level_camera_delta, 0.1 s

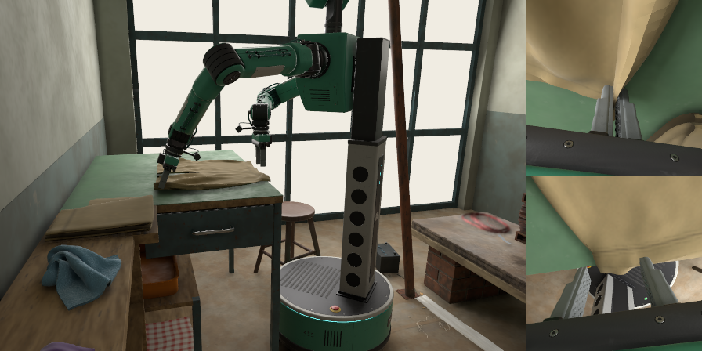R -7 347 1592, 1 100 -3, -28 4 96, 56. L -377 394 1396, -36 93 -10, 27 0 -96, 4. Base. Camera 1225, 0 25 97, 100 -1 0

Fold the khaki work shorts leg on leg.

R512520482497499500500 L500500500500500500502 B500500500
